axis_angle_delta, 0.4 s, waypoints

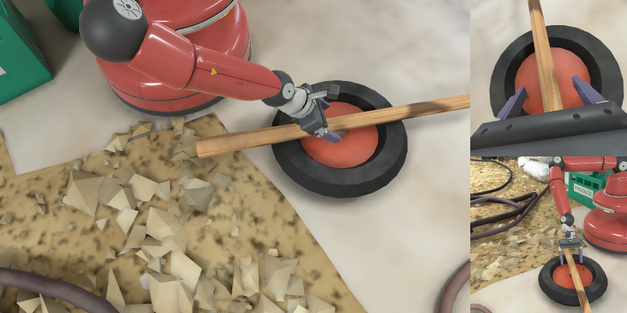R 537 171 123, 26 57 -78, 91 -42 0, 91. Camera 861 -244 915, -43 18 -88, 55 83 -9

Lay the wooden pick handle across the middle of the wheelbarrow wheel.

position: -1.6 -3.3 7.1; rotation: 0.88 0.14 -0.46 0.1; gripper: 11.0
